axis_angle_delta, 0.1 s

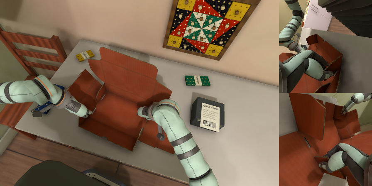R 481 -121 25, 34 -15 -93, 1 99 -16, 0, tips 13 30 104, 18 40 105, 4 40 104. L 371 115 70, 34 14 -93, 1 99 15, 7, tips 13 -24 105, 18 -46 105, 3 -42 105. Base. Camera 189 -165 659, 52 16 -84, 39 -92 6

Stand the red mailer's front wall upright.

right position: -0.1 0.0 -0.4; rotation: 0.05 1.00 0.01 0.4; thumb: 0.7 2.9 -1.5; index: -0.3 -1.8 -1.0; middle: 0.0 -0.4 -0.2
left position: 0.9 -0.3 -0.2; rotation: 0.47 0.88 0.05 0.5; gripper: 0.2; thumb: 0.1 -0.5 -0.1; index: 0.0 0.4 -0.1; middle: 0.0 0.2 -0.1
base: 0.0 0.0 0.0
